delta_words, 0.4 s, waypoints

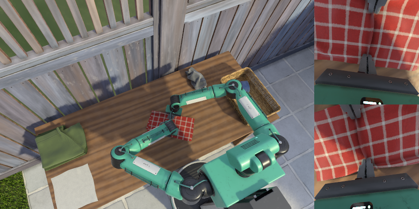R 125 1511 615, -4 99 -15, -97 0 25, 2. L 99 1511 494, 4 99 13, 97 0 -25, 2. Base. Camera 2326, 1 90 43, 100 -1 0

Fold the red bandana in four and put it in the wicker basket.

R up 9 tipaway 0 close 2 L up 10 tipaway 0 close 1 B500500500
